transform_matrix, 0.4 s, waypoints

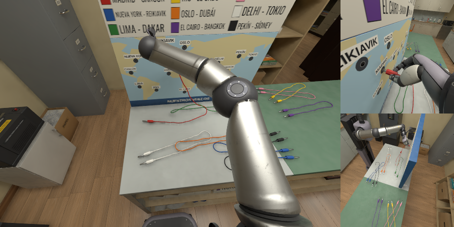R 685 -91 288, 68 -3 -74, -5 -100 0, 2, tips 12 30 103, 13 51 104, 6 38 53, -9 36 47. Base. Head -6 49. Camera 127 -9 589, 66 -7 -75, -10 -99 0
matrix: 0.735 -0.050 0.677 0.685 -0.037 -0.999 -0.034 -0.091 0.678 0.000 -0.736 0.288; gripper: 0.002; thumb: 0.012 0.030 0.103; index: 0.013 0.051 0.104; middle: 0.006 0.038 0.053; ring: -0.009 0.036 0.047
base: 0.000 0.000 0.000
head: -0.100 0.850

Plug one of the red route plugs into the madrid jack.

matrix: 0.733 -0.050 0.678 0.703 -0.037 -0.999 -0.033 -0.088 0.679 0.000 -0.734 0.285; gripper: 0.000; thumb: 0.018 0.057 0.090; index: 0.019 0.024 0.090; middle: 0.005 0.037 0.054; ring: -0.008 0.036 0.047
